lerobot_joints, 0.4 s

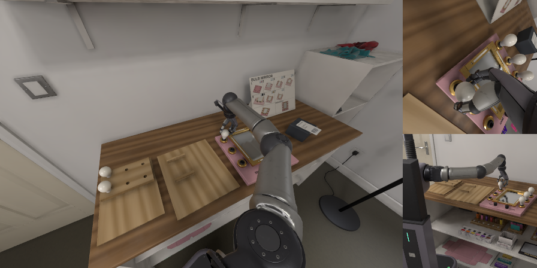R joints 77 72 109 59 -106 -98 91, 456 -519 91, 8 47 -88, -28 -84 -47, 50, tips 12 8 105, 20 70 105, 5 70 106, -8 34 55. Torso joints 701. Base. Head -40 43. Camera 114 -56 599, 56 -47 -68, -64 -76 0
{"j1.pos": 77.4, "j2.pos": 72.3, "j3.pos": 108.5, "j4.pos": 59.3, "j5.pos": -105.6, "j6.pos": -97.6, "j7.pos": 91.1, "grip.pos": 62, "thumb_x.pos": 12.4, "thumb_y.pos": 7.8, "thumb_z.pos": 104.6, "index_x.pos": 20.5, "index_y.pos": 70.2, "index_z.pos": 105.4, "middle_x.pos": 5.3, "middle_y.pos": 70.4, "middle_z.pos": 105.5, "ring_x.pos": -8.1, "ring_y.pos": 33.8, "ring_z.pos": 55.3, "t1.pos": 700.9, "forward.pos": 0.0, "left.pos": 0.0, "turn_left.pos": 0.0, "pan.pos": -40.1, "tilt.pos": 42.9}

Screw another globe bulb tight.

{"j1.pos": 74.9, "j2.pos": 73.0, "j3.pos": 111.5, "j4.pos": 60.7, "j5.pos": -104.9, "j6.pos": -87.7, "j7.pos": 29.1, "grip.pos": 62, "thumb_x.pos": 12.6, "thumb_y.pos": 7.7, "thumb_z.pos": 104.6, "index_x.pos": 20.5, "index_y.pos": 69.6, "index_z.pos": 105.4, "middle_x.pos": 5.2, "middle_y.pos": 70.6, "middle_z.pos": 105.6, "ring_x.pos": -8.1, "ring_y.pos": 33.8, "ring_z.pos": 55.7, "t1.pos": 701.2, "forward.pos": 0.0, "left.pos": 0.0, "turn_left.pos": 0.0, "pan.pos": -40.1, "tilt.pos": 42.9}
